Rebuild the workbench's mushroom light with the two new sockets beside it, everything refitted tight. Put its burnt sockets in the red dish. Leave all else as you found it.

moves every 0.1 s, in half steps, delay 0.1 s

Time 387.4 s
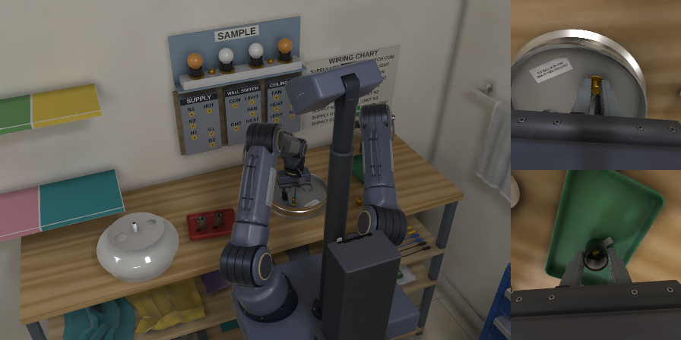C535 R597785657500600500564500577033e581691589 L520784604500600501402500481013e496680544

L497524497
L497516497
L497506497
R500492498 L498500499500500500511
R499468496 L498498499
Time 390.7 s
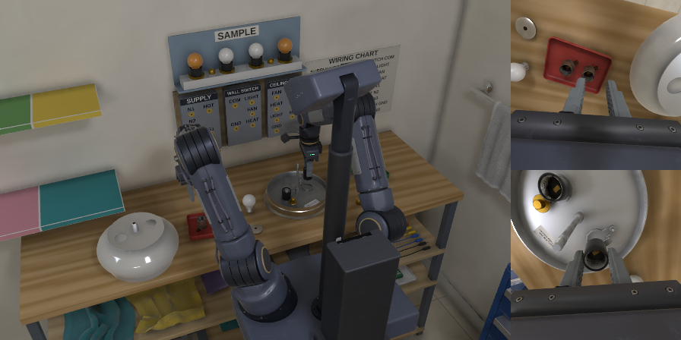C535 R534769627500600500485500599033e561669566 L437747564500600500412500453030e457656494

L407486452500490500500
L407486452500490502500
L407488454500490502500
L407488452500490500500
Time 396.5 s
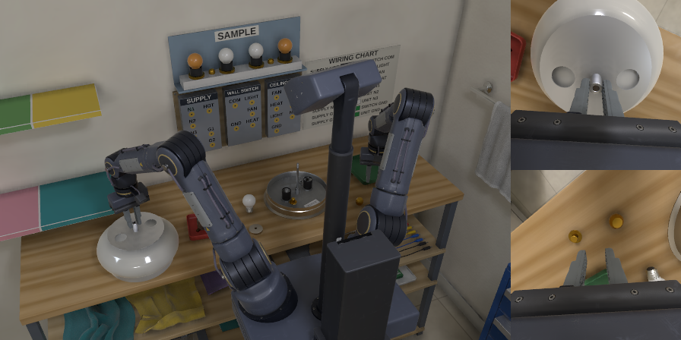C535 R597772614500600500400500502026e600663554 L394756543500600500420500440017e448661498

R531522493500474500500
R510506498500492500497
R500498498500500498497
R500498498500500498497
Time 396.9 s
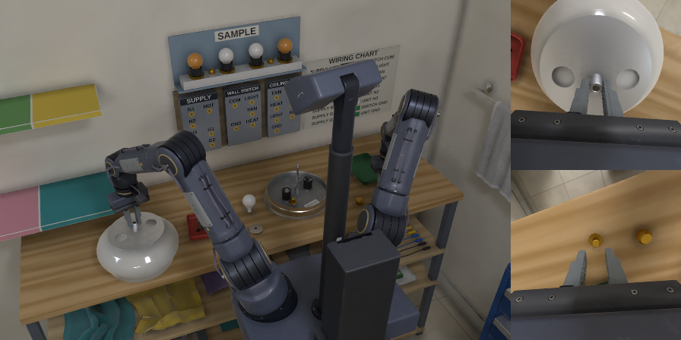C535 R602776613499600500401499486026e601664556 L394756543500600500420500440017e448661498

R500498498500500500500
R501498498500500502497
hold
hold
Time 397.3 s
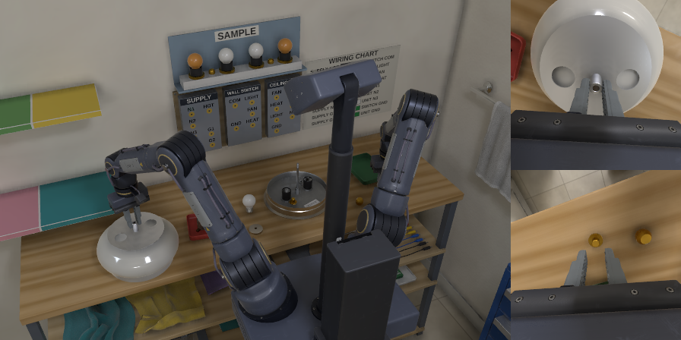C535 R602776613499600500401499486023e601664555 L394756543500600500420500440017e448661498

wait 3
R500500500
hold
hold
R500498498
hold
R500502498
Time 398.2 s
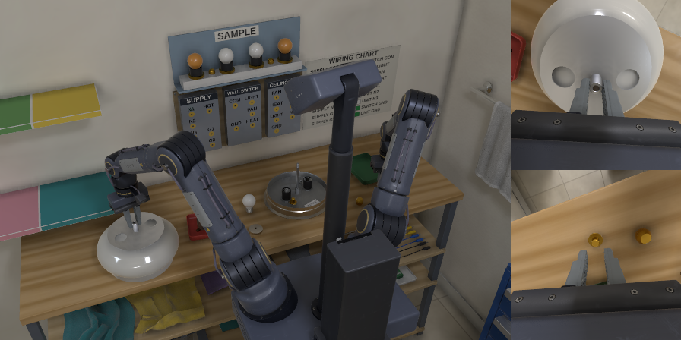C535 R602776613499600500401499486023e601664556 L394756543500600500420500440017e448661498

R501522498
R501542496
R501552496
R501550498
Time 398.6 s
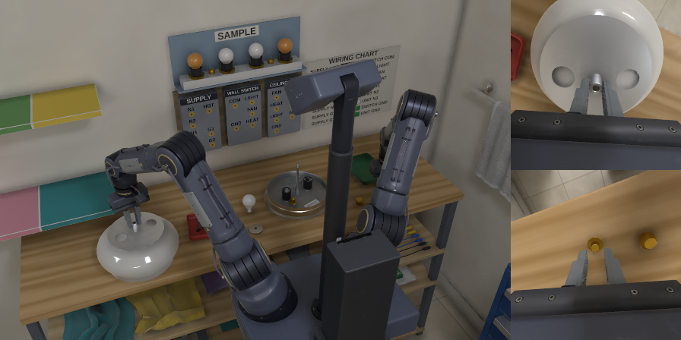C535 R602784613499600500401499486023e601667560 L394756543500600500420500440017e448661498

R501542498
R500528498
R500514498
hold
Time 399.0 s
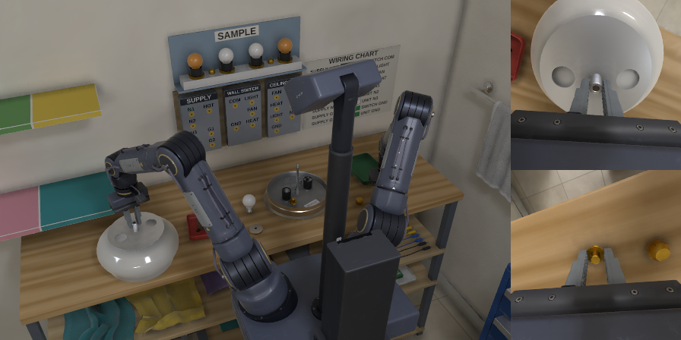C535 R602791613499600500401499486023e601670565 L394756543500600500420500440017e448661498

hold
R501498498500500500477
hold
hold
hold
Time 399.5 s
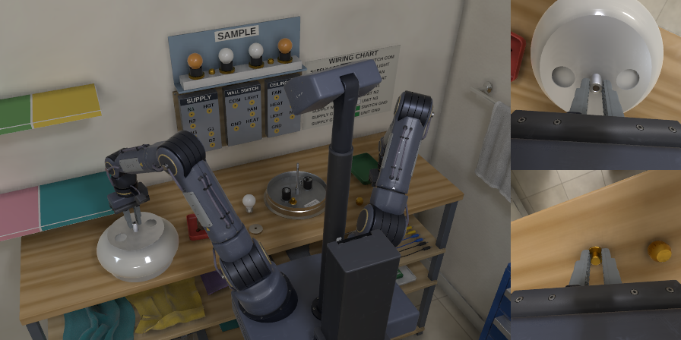C535 R602791613499600500401499486013e601670565 L394756543500600500420500440017e448661498

hold
hold
R496466501500498500500
R486434503500496500500
R459422510502492500500
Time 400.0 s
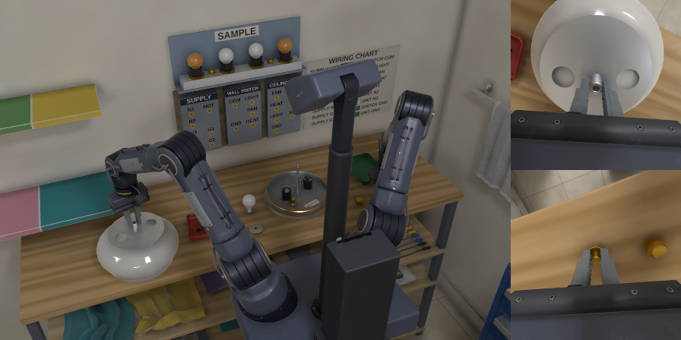C535 R601784614499600500401499484013e600667561 L394756543500600500420500440017e448661498

R432430516500488500500
R413446525500488500500
R404462527500488500500
R400474528500488500500
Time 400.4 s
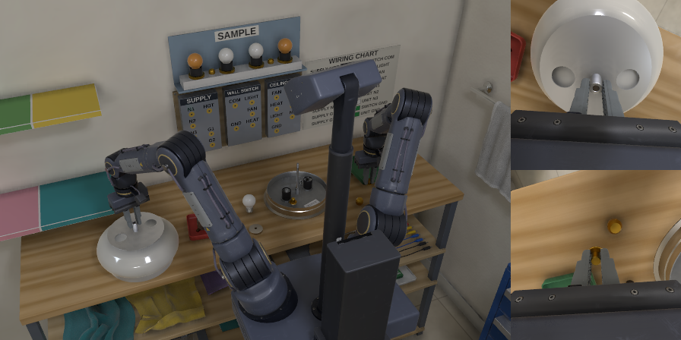C535 R583772619500600500403500475013e595664558 L394756543500600500420500440017e448661498

R398482528500488500500
R396488529500488500500
R397492526500488500500
R396496529500488502500
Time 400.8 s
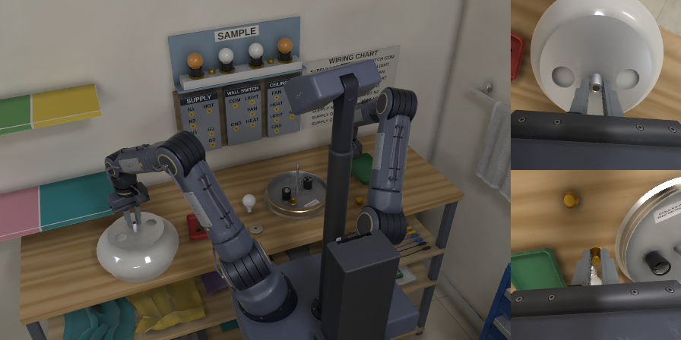C535 R560769625500600500406500467013e586666565 L394756543500600500420500440017e448661498

R396500529500488502500
R394506529500488502500
R400512528502488500500
R417524522502488500500
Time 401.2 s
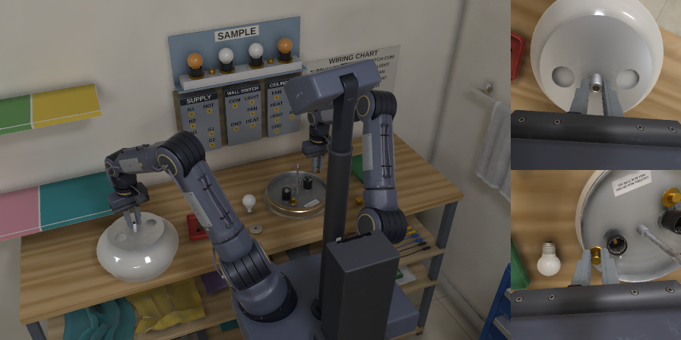C535 R538770632500600500409500458013e573673573 L394756543500600500420500440017e448661498

R434530518500490502500
R465520508
hold
hold
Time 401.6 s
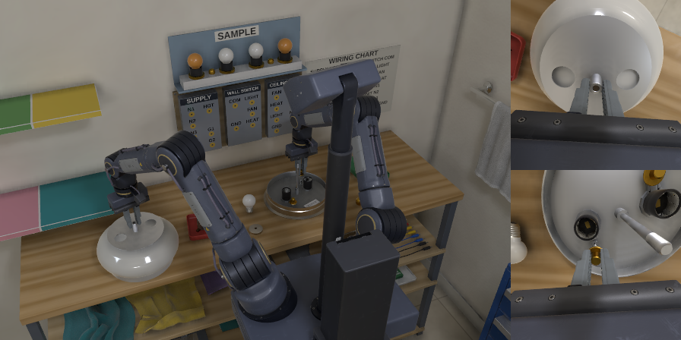C535 R528775634500600500411500454013e567677578 L394756543500600500420500440017e448661498

R504498499
R502502500
R504512499
R505522497
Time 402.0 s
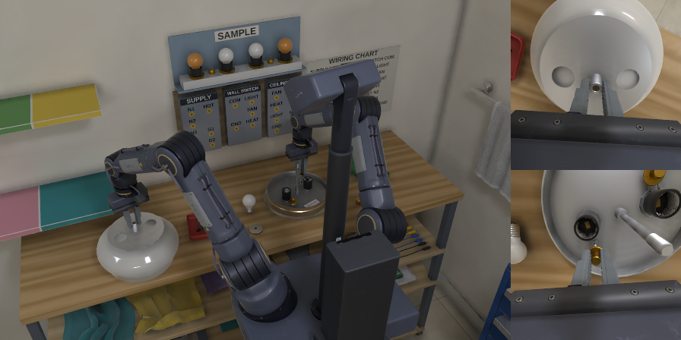C535 R528776634500600500411500454013e567678578 L394756543500600500420500440017e448661498

R505526497
R503522497
R504518499
R504514499
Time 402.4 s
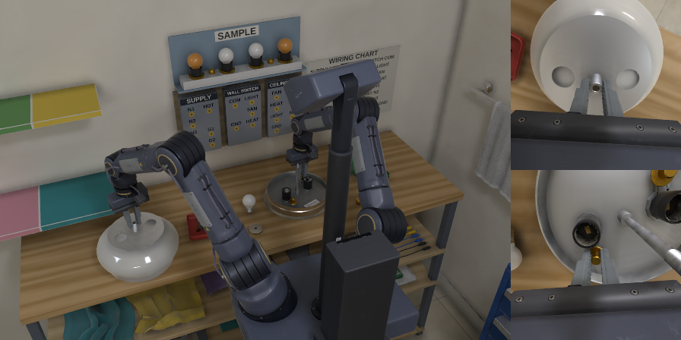C535 R529781634500600500411500454013e567680579 L394756543500600500420500440017e448661498

R501510498
R501508498
R502508500
hold
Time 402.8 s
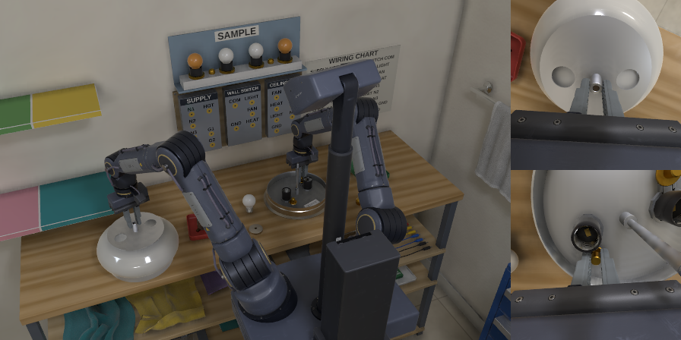C535 R529783634499600500411499454013e566681580 L394756543500600500420500440017e448661498

R501498498
hold
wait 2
R501508498
R501516498
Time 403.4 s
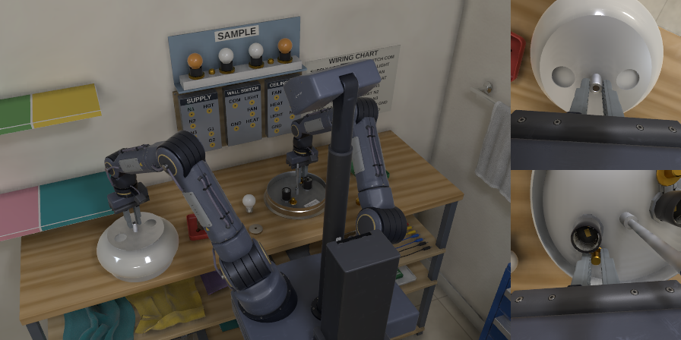C535 R529784634499600500411500454013e566681580 L394756543500600500420500440017e448661498

R503520497
R503526497
R503530495
R503532495
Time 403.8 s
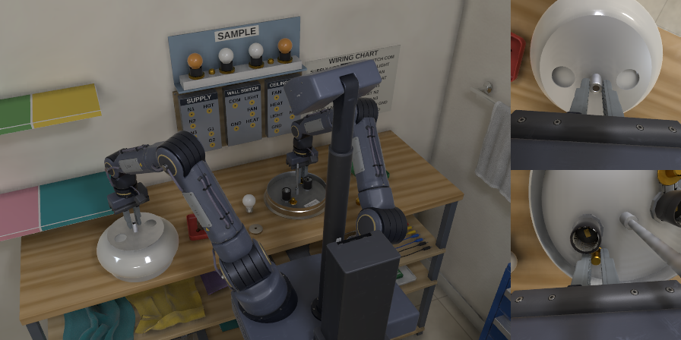C535 R529784634499600501411500455013e566681581 L394756543500600500420500440017e448661499

R505534495498498499500
hold
hold
R503522495
R503514497
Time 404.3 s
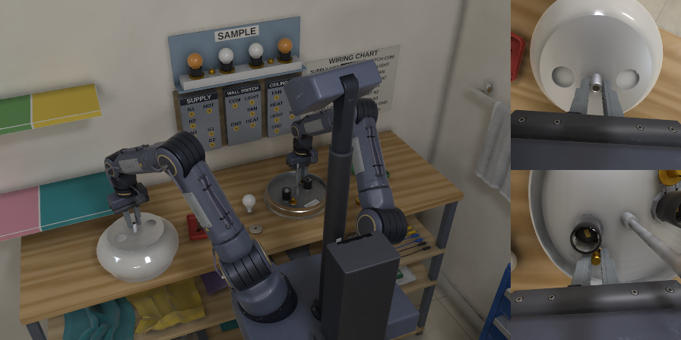C535 R529784634499600501411500454013e566681581 L394756543500600500420500440017e448661499

R503504497
R503498497498500500511
R501496498
hold
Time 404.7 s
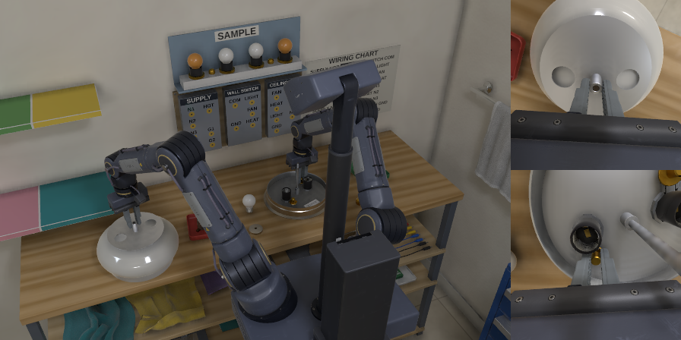C535 R529784634499600500411499454013e566681580 L394756543500600500420500440017e448661498

hold
R501496498500500500500
hold
R502498500
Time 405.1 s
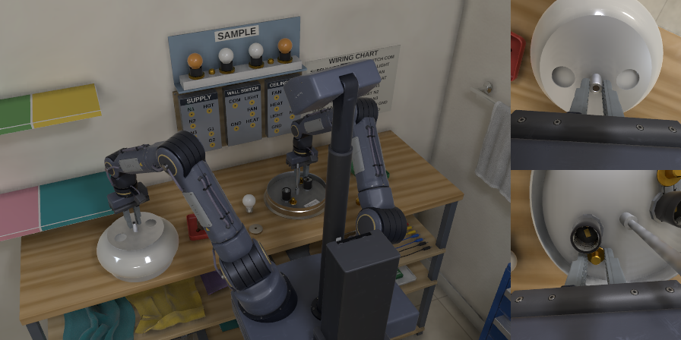C535 R529784634500600500411500454024e566681580 L394756543500600500420500440017e448661498

R504486499
R503472497
R501458496
R501452496
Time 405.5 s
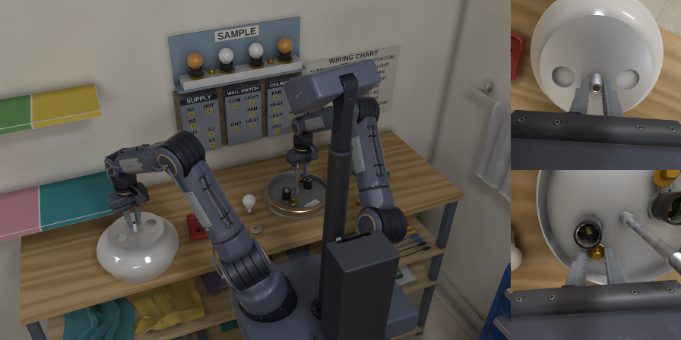C535 R529778634500600500411500454024e567678578 L394756543500600500420500440017e448661498

R500450500
R501454504
R501470504
R500490500
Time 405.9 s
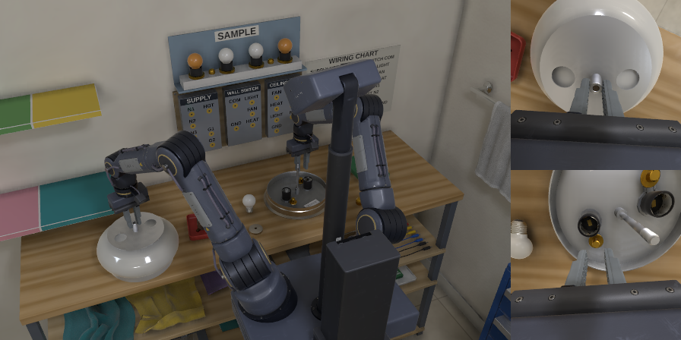C535 R529769634500600500411500454024e569675576 L394756543500600500420500440017e448661498

hold
R501500498
R508500498500502500507 L504494499
R534498496500506500500 L514472505
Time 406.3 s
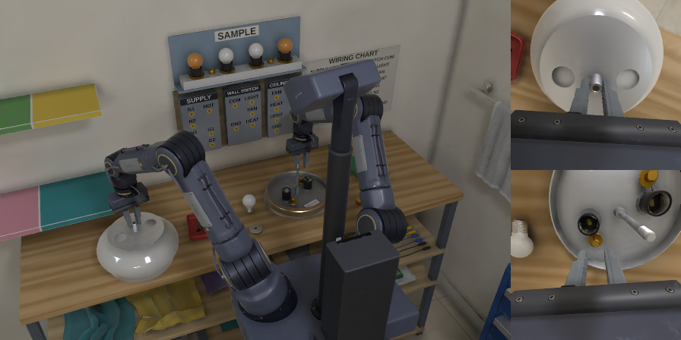C535 R529769634500600500411500454024e569675576 L394755543500600500420500440017e448661498

R565498495500510500517 L530448515
R588496492500514500500 L556448530
R599496491500516500509 L578460543
R605496492500516500500 L592470552
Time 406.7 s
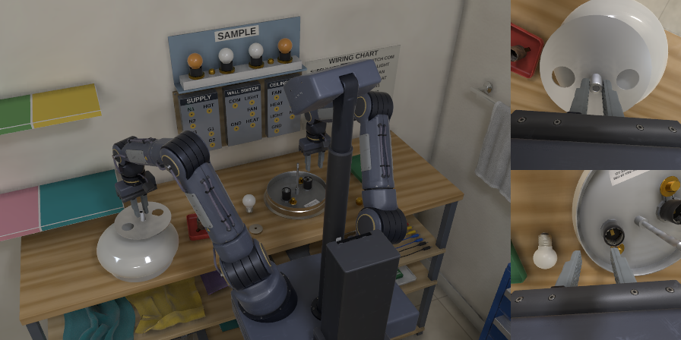C535 R546769633500600500407500463050e578671572 L405746549500600500420500440017e452658494

R603496492500516500506 L595478554
R593496493500514500500 L593482554
R576496492500512500500 L593484554
R544498494 L594486552
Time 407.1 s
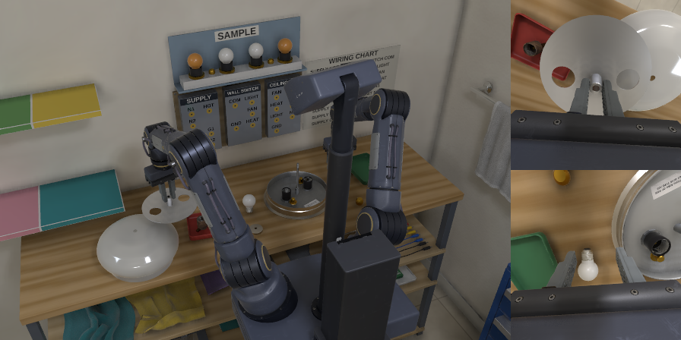C535 R566768632499600500404499473056e587668568 L425742561500600500420500440017e456656494

L594488552
L593490554
L593490554
L595490554
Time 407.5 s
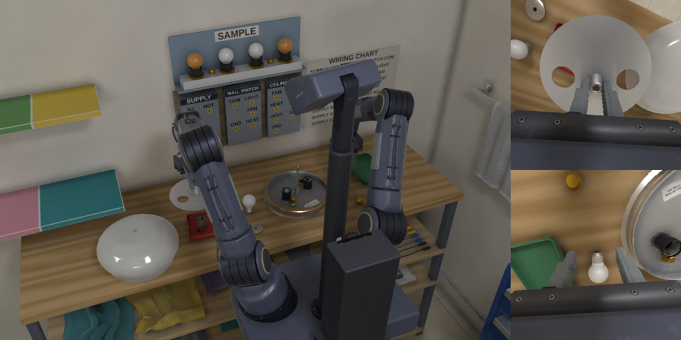C535 R567768631499600500403499474056e587668567 L446740573500600500420499440017e461656500

L592492550
L590492551502502500500
L595494554
L595494554
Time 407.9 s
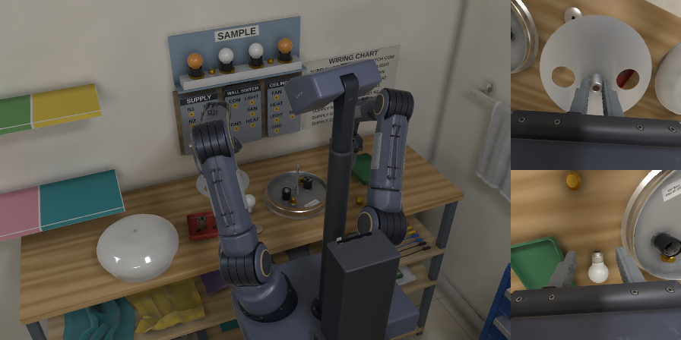C535 R568768631500600500403500474056e587668567 L466738585500600500419500441017e468657509

L592494552500500500500
L592496552
L594498552e554522555
L594498552
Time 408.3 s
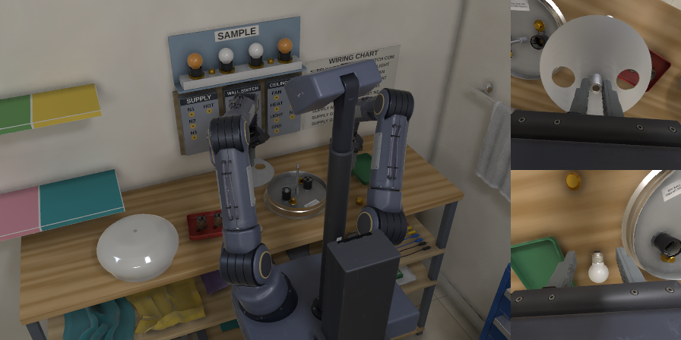C535 R568768632500600500403500474056e587668567 L487738597499600500419499441017e478661521

L592498552
L593500554
L590502553
L590506551
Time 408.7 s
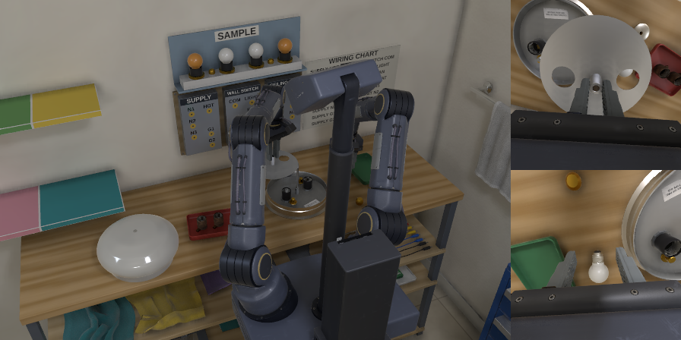C535 R568768632499600500403500474056e587668567 L507738609499600500419499441017e490669533

L588510549
L574518542
L559526531
L528524514
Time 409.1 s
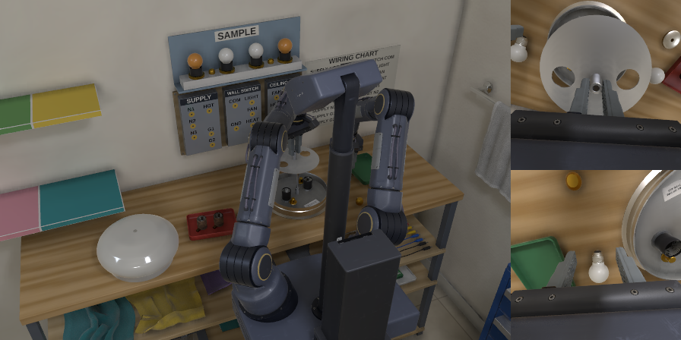C535 R568768632499600500403499474056e587668567 L524742619499600499419499441017e501681544

L507520503
L498518499
L497518497
L499512496
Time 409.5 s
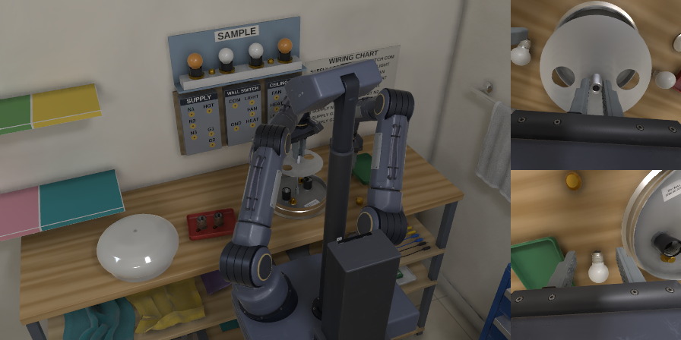C535 R568768631499600500403499474056e587668567 L525747619499600500419499441018e501682544

hold
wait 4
R499496496 L497498497
hold
hold
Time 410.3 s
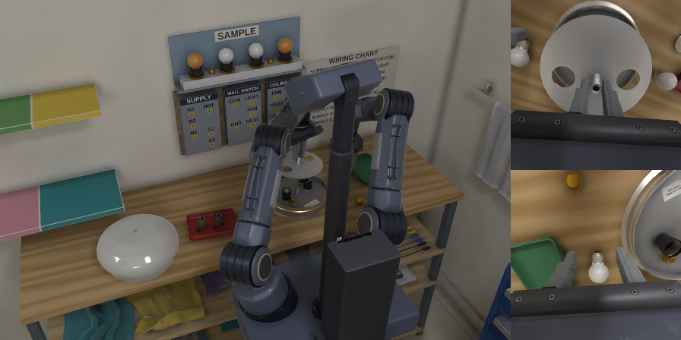C535 R568768631499600500403499474056e588668567 L525747619499600500419500441017e501682544

hold
R490498529489502496503 L497522497
R481498560480502492507 L497548497
R478508571476502493500 L498558499
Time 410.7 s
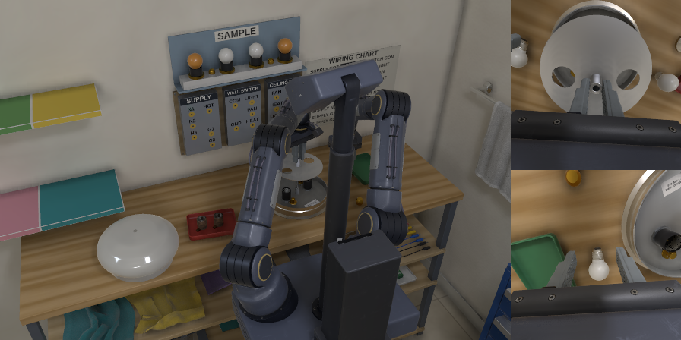C535 R566768638502600492403500475057e583674575 L525753619500600500419500441017e501683545

R481516566476502493500 L500552498
R484528555476502493500 L501550496
R490552535480502494500 L499556496
R493570516485502497500 L499554496
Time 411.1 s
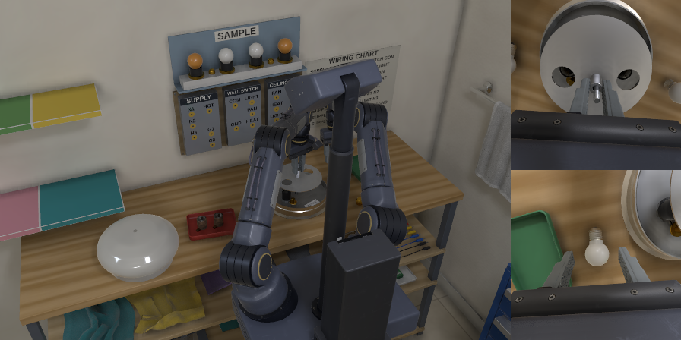C535 R563775650506596474403500476063e575695591 L525765619500600500419500441017e502685547

R497566503 L499538496
R500552498 L499524496
R499536496 L499520496
R500522498 L499516496
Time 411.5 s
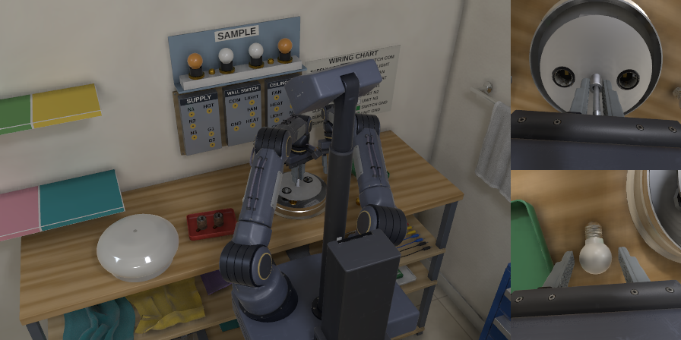C535 R562788651506595471403499477063e573704595 L525772619500600500419500441017e502687548

hold
L500500498
R500496498500500498480
R500498498
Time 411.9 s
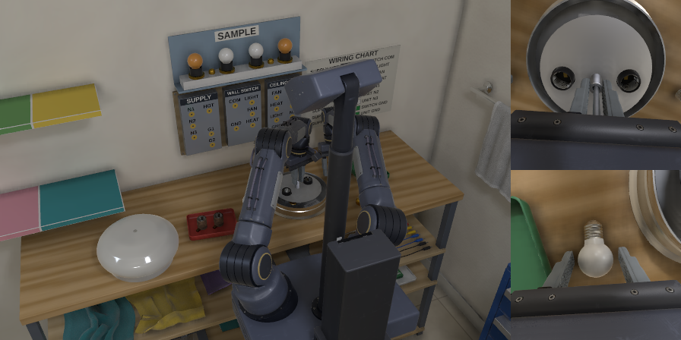C535 R562789651507595471403500477063e573705596 L525774619500600500419500441017e502688548

hold
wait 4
R499498496500500500496
hold
hold
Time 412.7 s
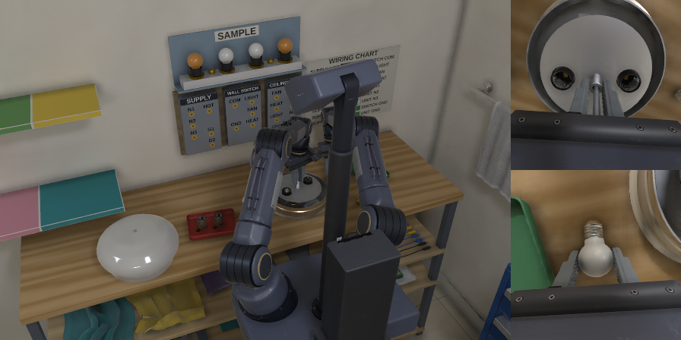C535 R562789651507595471403500477046e573705596 L525774619500600500419500441017e502688548

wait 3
R500480498511494504500 L499500496500500500515
R500462498520488506500
R501456494531482509500
R502464491540478513500
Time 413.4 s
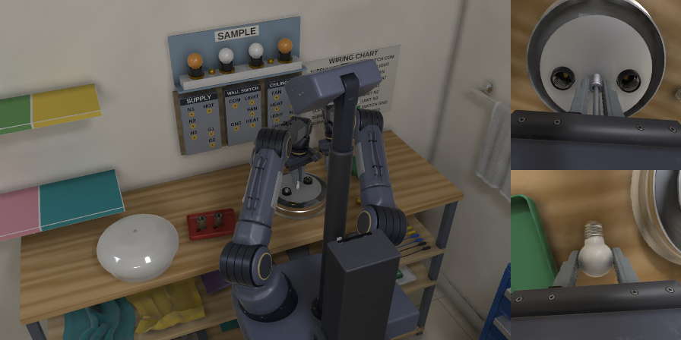C535 R563783651505599484405500469046e576693590 L525774619500600500419500441030e502688548

R503466485545474518500
R503472479544472520500 L498496499
R505476476542472523500 L498476499
R506480472541474525500 L498452499
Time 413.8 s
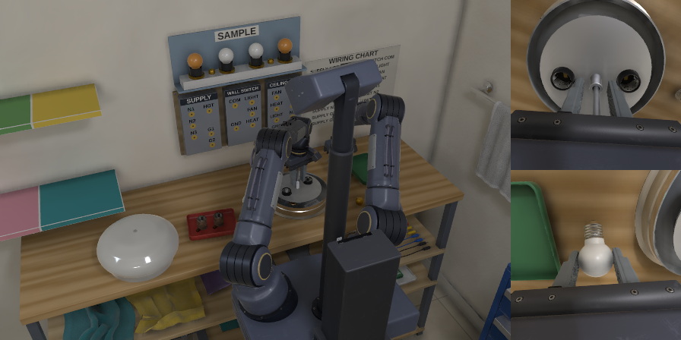C535 R564777647490598517413500450046e589675575 L525772619500600500419499441032e502687548

R505482470539474528500 L500432498
R505484470537474528500 L499426496
R506488472533476527500 L499430496
R504494472529478526500 L498438499
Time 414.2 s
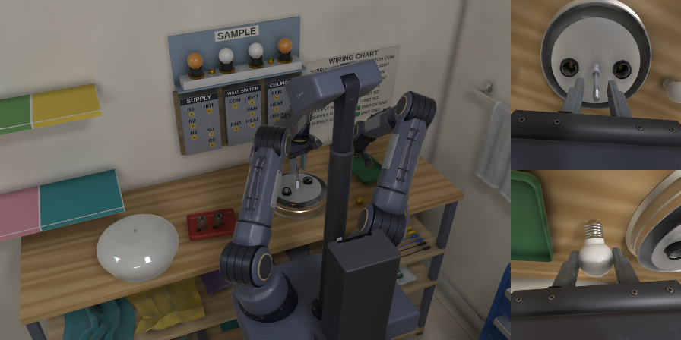C535 R565774641465586539424499435046e608672564 L525757619499600500419500441032e501683545

R504498474526478525500e603542474 L486446493500502500505
R505500476524480525500e607558475 L462464480500508500500
R504502474525480527500e615580473 L442478471500512500510
R503508479525478529500e621610472 L428496464500514500500
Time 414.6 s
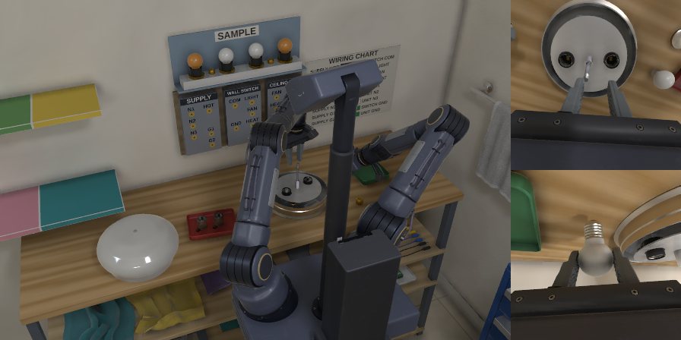C535 R566775636444569546435499424046e630684558 L518749616500600500416500445043e496677541

R503516485526476533500e621642472 L412514459500518500505
R504516491521484526500 L405528455500520500500
R503512495 L407536454500518500505
R499512496502498501500 L405544453500518500500
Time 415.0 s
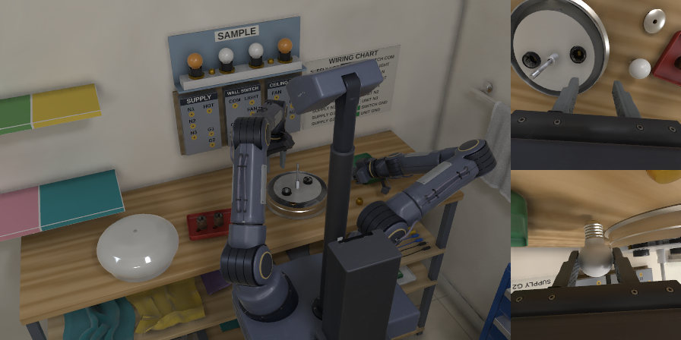C535 R567778634428551547445499417046e648706553 L499754607500600500410500457053e484669534

R498512499 L407548456500518500503
R500508498 L426550464500518500500
L444554472498516500500
R500500498 L467538483
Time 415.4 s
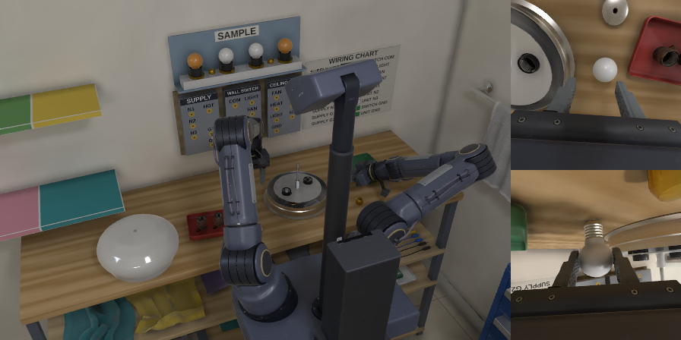C535 R567780634428551547445500417046e649708553 L482766599500600500405500470056e474668531

L488516493500502500500
hold
hold
R500500498500500500518 L500518498
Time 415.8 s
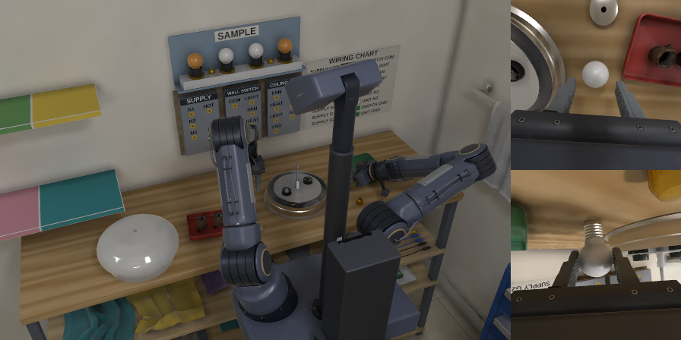C535 R567780634428551547445499416046e648708554 L481768599500600500404500471056e473668532

L500538500
L498546500
L500542498
L499536496
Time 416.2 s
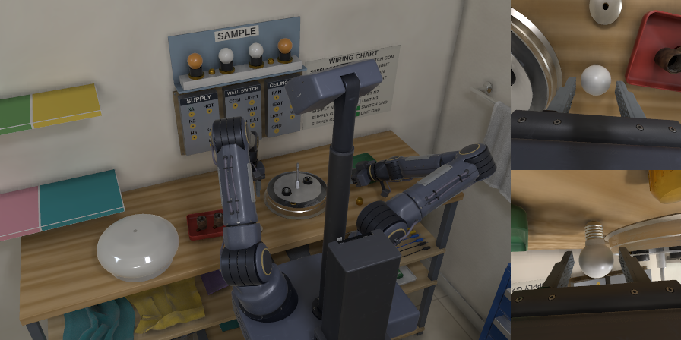C535 R567780634428551547445499417064e649708554 L481777599500600500404500471056e474672536

R501494496 L499528496500500500488
R508474490 L500516498
R517454486 L500504498
R521442483
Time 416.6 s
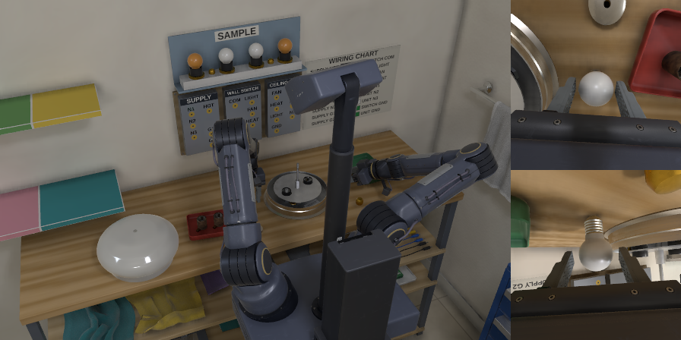C535 R569776633428551547445499417064e648703550 L481781599500600500404500471056e474673538

R521442483497502497500
R514460490485516481500e445402486
R505480497473530465496e395366508
R499488502469534464500e373374520 L498500499502500500497
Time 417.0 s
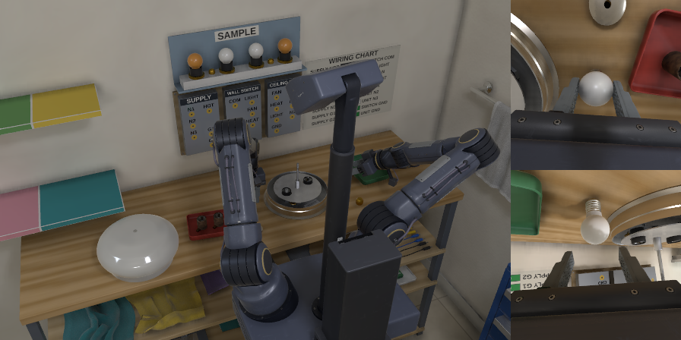C535 R572767631442566548436499423064e636682547 L481781599500600500404500471046e474673538

R499492504472530470500e383410519
R501496504474526475500e404440519 L499498496
R499498502474526477500
R494500501468528477500e431476529
